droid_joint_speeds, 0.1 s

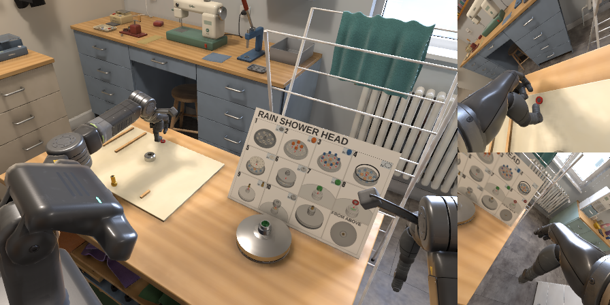R joints 109 49 -58 88 -101 96 -158, 557 -275 254, 0 0 -100, 97 24 0, 96, tips 15 -12 123, 21 106 124, 4 106 125, -13 107 122, -28 104 102. L joints 99 55 -85 39 73 -59 22, 635 633 29, -1 0 -100, -82 -57 1, 18, tips 17 -24 107, 17 -70 108, 6 -43 74, -10 -40 66, -21 -39 60. Torso joints 192. Base. Camera 61 -323 748, 57 58 -58, 73 -68 3

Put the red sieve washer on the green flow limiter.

[0.00, 0.00, 0.00, 0.00, 0.00, 0.00, 0.00, 0.00, 0.000, 0.000, 0.000, 0.000, 0.000, 0.000, 0.000, 0.000, 0.000, 0.000, 0.000, 0.000, 0.000, 0.000, 0.000, -0.18, 0.05, 0.03, 0.07, 0.00, 0.14, 0.06, 0.81, 0.000, 0.000, 0.000, 0.000, 0.000, 0.000, 0.000, 0.000, 0.000, 0.000, 0.000, 0.000, 0.000, 0.000, 0.000, 0.000, 0.000, 0.000, 0.00]
